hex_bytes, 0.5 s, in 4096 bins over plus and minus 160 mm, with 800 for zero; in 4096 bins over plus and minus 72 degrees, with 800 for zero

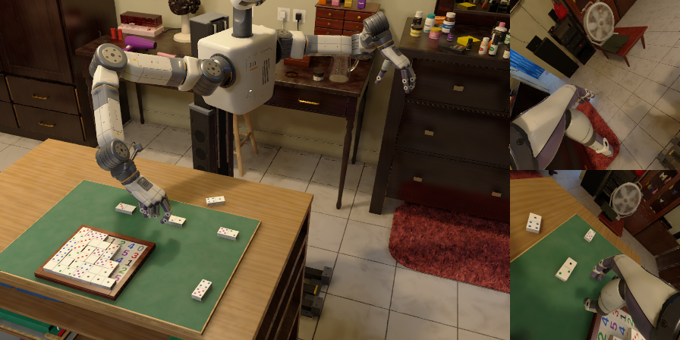R -281 915 1140, -1 100 1, 95 1 -32, 43, tips 15 18 125, 24 75 125, 6 76 125, -10 40 66, -21 39 59. L 507 704 1639, 0 100 0, -80 0 60, 96, tips 15 12 123, 21 -106 124, 4 -106 125, -13 -107 122, -28 -104 102. Base. Camera 1814, 1 55 84, 100 -2 0

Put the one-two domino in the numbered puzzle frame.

A7A9429AD7EB7F880A8CC800800800800800800800800800800800800800800800800800800800800800000800800800800800800800800800800800800800800800800800800
